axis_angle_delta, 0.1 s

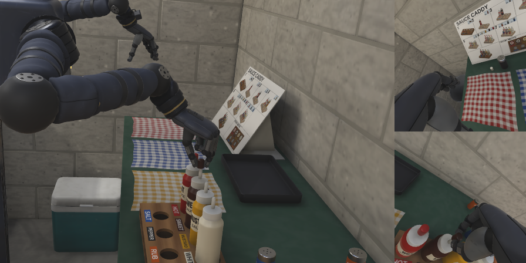R 392 -401 207, 7 -3 -100, 92 -38 8, 3, tips 16 33 124, 16 57 126, 7 45 62, -10 43 56, -22 41 51. L 431 375 302, 0 0 -100, -94 -34 0, 96, tips 15 12 123, 21 -106 124, 4 -106 125, -13 -107 122, -28 -104 102. Base. Camera 33 -1267 605, 35 88 -33, 94 -34 9

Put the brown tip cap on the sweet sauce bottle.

right position: 0.0 0.0 -0.3; gripper: 0.0; thumb: 0.2 1.6 -0.5; index: 0.3 -1.7 -0.7; middle: 0.0 0.0 0.0; ring: 0.0 0.0 0.0; little: 0.0 0.0 0.0
left position: 0.0 0.0 0.0; rotation: -0.42 0.51 0.75 0.1
base: 0.0 0.0 0.0
